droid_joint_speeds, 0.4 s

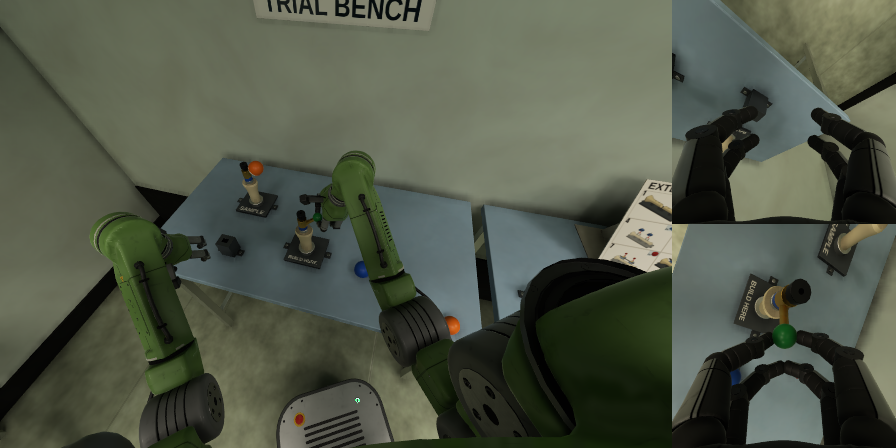R joints -7 -18 78 64 52 -125 59, 557 -109 1019, 38 18 -91, 92 -13 36, 20, tips 18 -16 146, 18 19 147, -18 5 142, -18 -5 142. L joints 10 -18 63 84 47 -130 -43, 533 274 1001, 42 7 -90, -17 99 0, 59, tips 18 38 147, 18 -37 147, -18 -38 147, -18 38 146. Torso joints 734. Base. Head -15 52. Camera 102 -21 1574, 60 -16 -79, -26 -97 0

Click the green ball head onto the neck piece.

[-0.03, 0.03, -0.03, -0.02, -0.04, 0.04, -0.01, 0.96, 0.000, 0.000, 0.000, 0.000, 0.000, 0.000, 0.000, 0.000, 0.000, 0.000, 0.000, 0.000, 0.00, 0.01, 0.00, -0.01, 0.00, 0.00, 0.00, 0.53, 0.000, 0.000, 0.000, 0.000, 0.000, 0.000, 0.000, 0.000, 0.000, 0.000, 0.000, 0.000, -0.001, 0.000, -0.001, -0.002, 0.00, 0.00]
